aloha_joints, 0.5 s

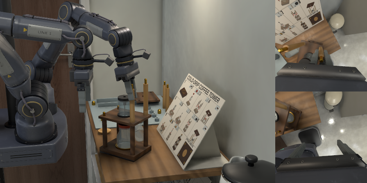R joints -2 -22 -10 119 -24 80 7, 241 -336 293, 0 0 -100, -20 -98 0, 110. L joints -51 51 4 67 -20 67 26, 425 -206 266, 17 -12 -98, -56 -83 0, 18. Torso joints 506. Base. Camera 172 -1631 712, 18 94 -28, 98 -19 -1
[-0.885, 0.889, 0.064, 1.177, -0.351, 1.177, 0.449, 0.16, -0.027, -0.383, -0.176, 2.085, -0.417, 1.400, 0.129, 1.00, 0.506, 0.000, 0.000, 0.000]

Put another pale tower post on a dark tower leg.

[-0.884, 0.890, 0.064, 1.179, -0.351, 1.174, 0.449, 0.26, -0.027, -0.383, -0.176, 2.084, -0.417, 1.400, 0.129, 1.00, 0.506, 0.000, 0.000, 0.000]
